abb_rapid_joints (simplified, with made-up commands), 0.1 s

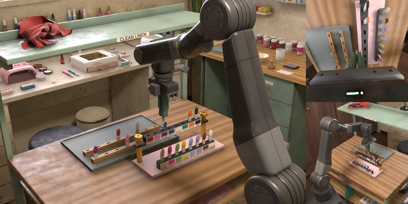R joints -18 31 76 0 72 92, 565 101 147, 0 0 -100, -96 -28 0, 5. Torso joints 406. Base. Camera -573 523 706, 87 -29 -39, -33 -94 -3
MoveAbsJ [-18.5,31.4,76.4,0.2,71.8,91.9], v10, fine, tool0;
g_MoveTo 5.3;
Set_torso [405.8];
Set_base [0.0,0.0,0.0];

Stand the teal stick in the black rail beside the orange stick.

MoveAbsJ [-14.0,29.4,78.9,-0.1,71.6,87.5], v300, fine, tool0;
g_MoveTo 0.3;
Set_base [-0.1,0.0,0.0];
